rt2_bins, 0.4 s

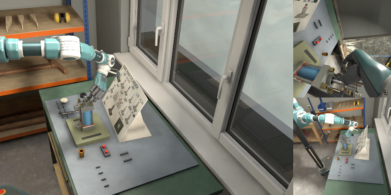R 387 -466 1031, -52 43 -74, -65 -76 1, 12, tips 14 28 124, 15 66 125, 6 43 74, -10 40 66, -21 39 59. Base. Camera -697 -1204 1920, 77 31 -56, 40 -91 6

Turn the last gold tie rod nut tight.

0 129 129 124 128 128 128 224 128 128 128 128 128 128 128 128 128 128 128 128 128 128 128 128 128 128
